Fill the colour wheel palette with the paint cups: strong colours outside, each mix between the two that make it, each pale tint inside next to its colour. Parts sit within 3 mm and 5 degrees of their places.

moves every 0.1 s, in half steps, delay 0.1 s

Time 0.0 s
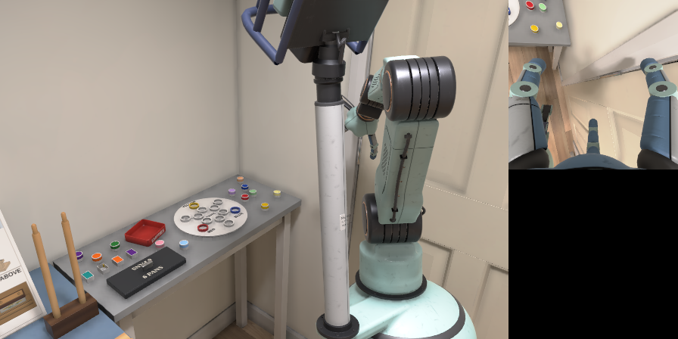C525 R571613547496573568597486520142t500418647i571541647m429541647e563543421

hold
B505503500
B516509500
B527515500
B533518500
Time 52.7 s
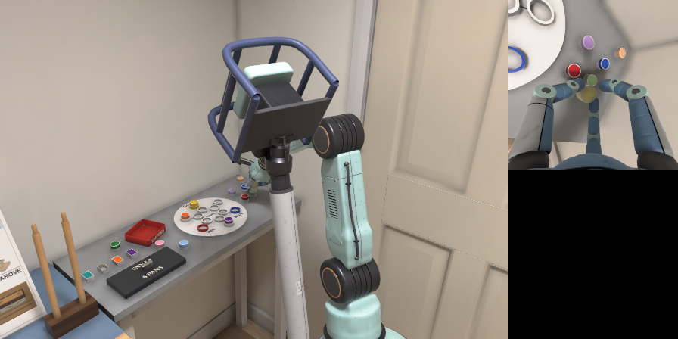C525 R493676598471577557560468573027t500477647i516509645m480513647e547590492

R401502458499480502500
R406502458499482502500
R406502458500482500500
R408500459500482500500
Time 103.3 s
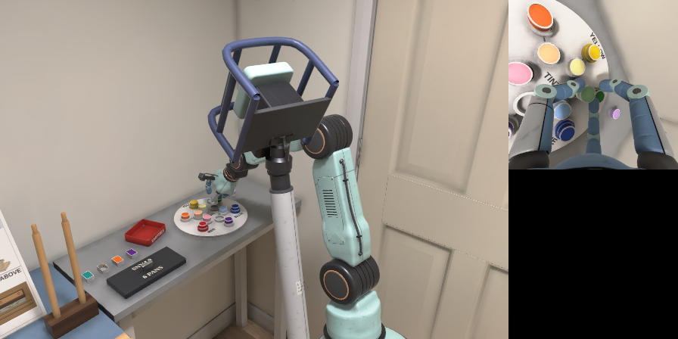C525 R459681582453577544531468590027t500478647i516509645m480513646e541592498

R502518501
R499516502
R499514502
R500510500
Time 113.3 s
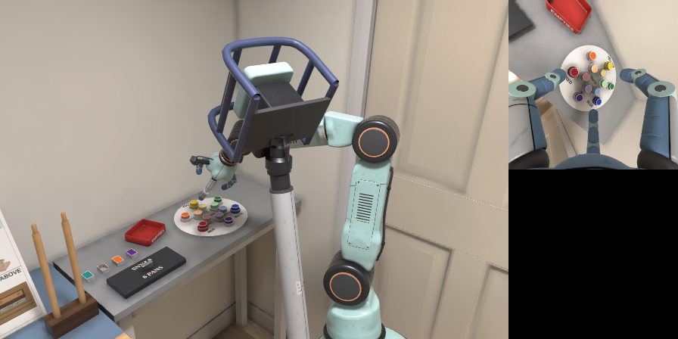C525 R461649542456579543532469590089t500447646i546526646m455527646e568588483

done
